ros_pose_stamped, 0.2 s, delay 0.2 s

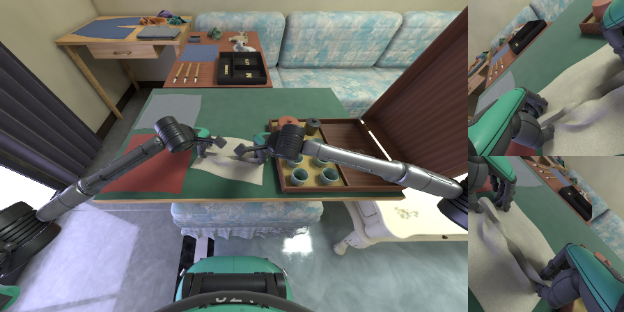R 486 -86 775, 0 -1 -100, 98 17 0, 1, tips 15 28 124, 21 44 123, 4 45 125, -13 47 122, -27 49 109. L 508 101 776, 0 -1 -100, -99 17 0, 38, tips 15 -35 123, 21 -92 128, 4 -83 125, -13 -88 122, -28 -90 109. Base. Head 0 42. Camera 167 0 1218, 59 0 -81, 0 -100 0
right_pose: {position: {x: 0.4857, y: -0.0858, z: 0.7749}, orientation: {x: 0.643, y: 0.766, z: -0.001, w: 0.003}}
right_gripper: {position: 0.0012}
right_thumb: {thumb_x: 0.0153, thumb_y: 0.0283, thumb_z: 0.1236}
right_index: {index_x: 0.0211, index_y: 0.0440, index_z: 0.1234}
right_middle: {middle_x: 0.0039, middle_y: 0.0451, middle_z: 0.1247}
right_ring: {ring_x: -0.0125, ring_y: 0.0466, ring_z: 0.1218}
right_little: {little_x: -0.0273, little_y: 0.0491, little_z: 0.1094}
left_pose: {position: {x: 0.5083, y: 0.1009, z: 0.7758}, orientation: {x: 0.645, y: -0.764, z: 0.003, w: 0.001}}
left_gripper: {position: 0.0378}
left_thumb: {thumb_x: 0.0155, thumb_y: -0.0347, thumb_z: 0.1225}
left_index: {index_x: 0.0208, index_y: -0.0925, index_z: 0.1279}
left_middle: {middle_x: 0.0041, middle_y: -0.0826, middle_z: 0.1252}
left_ring: {ring_x: -0.0127, ring_y: -0.0880, ring_z: 0.1217}
left_little: {little_x: -0.0276, little_y: -0.0905, little_z: 0.1087}
base: {forward: 0.0000, left: 0.0000, turn_left: 0.000}
head: {pan: -0.001, tilt: 0.734}

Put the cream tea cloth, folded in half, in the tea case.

right_pose: {position: {x: 0.4865, y: -0.0857, z: 0.7737}, orientation: {x: 0.643, y: 0.766, z: -0.001, w: 0.003}}
right_gripper: {position: 0.0000}
right_thumb: {thumb_x: 0.0161, thumb_y: 0.0347, thumb_z: 0.1228}
right_index: {index_x: 0.0208, index_y: 0.0421, index_z: 0.1228}
right_middle: {middle_x: 0.0040, middle_y: 0.0441, middle_z: 0.1243}
right_ring: {ring_x: -0.0126, ring_y: 0.0468, ring_z: 0.1219}
right_little: {little_x: -0.0279, little_y: 0.0495, little_z: 0.1092}
left_pose: {position: {x: 0.5117, y: 0.1015, z: 0.7735}, orientation: {x: 0.646, y: -0.763, z: 0.000, w: 0.002}}
left_gripper: {position: 0.0388}
left_thumb: {thumb_x: 0.0155, thumb_y: -0.0353, thumb_z: 0.1223}
left_index: {index_x: 0.0206, index_y: -0.0971, index_z: 0.1274}
left_middle: {middle_x: 0.0043, middle_y: -0.0834, middle_z: 0.1253}
left_ring: {ring_x: -0.0124, ring_y: -0.0886, ring_z: 0.1211}
left_little: {little_x: -0.0275, little_y: -0.0907, little_z: 0.1087}
base: {forward: 0.0001, left: 0.0000, turn_left: 0.000}
head: {pan: 0.001, tilt: 0.734}
